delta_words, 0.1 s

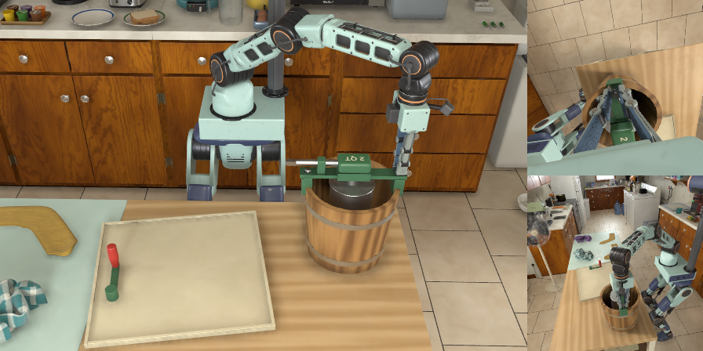R 338 835 1156, 0 100 0, 7 0 -100, 18. Base. Camera 1117, 0 60 80, 100 0 0

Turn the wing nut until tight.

R left 1 away 1 cw 26 close 17 B500500500
